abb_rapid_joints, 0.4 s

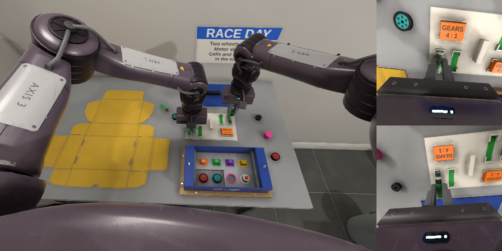R joints 90 16 -110 63 -72 9 133, 585 -120 65, 0 0 -100, -9 100 0, 13. L joints 95 9 -125 80 -57 10 -12, 503 41 23, 0 0 -100, 9 -100 0, 13. Torso joints 722. Base. Head 7 57. Camera 127 8 639, 54 7 -84, 12 -99 0
T_ROB_R: MoveAbsJ [89.9,16.2,-110.0,62.5,-71.7,8.9,132.6], vmax, fine, tool0;
T_ROB_R: g_MoveTo 12.7;
T_ROB_L: MoveAbsJ [94.9,8.5,-124.6,79.8,-57.2,10.3,-12.0], vmax, fine, tool0;
T_ROB_L: g_MoveTo 12.7;
Set_torso [721.6];
Set_base [0.0,0.0,0.0];
Set_head [6.9,56.9];

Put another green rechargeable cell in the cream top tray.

T_ROB_R: MoveAbsJ [89.9,16.3,-110.0,62.6,-71.7,8.8,132.6], vmax, fine, tool0;
T_ROB_R: g_MoveTo 0.0;
T_ROB_L: MoveAbsJ [94.3,8.2,-124.8,79.2,-56.8,10.0,-12.2], vmax, fine, tool0;
T_ROB_L: g_MoveTo 0.0;
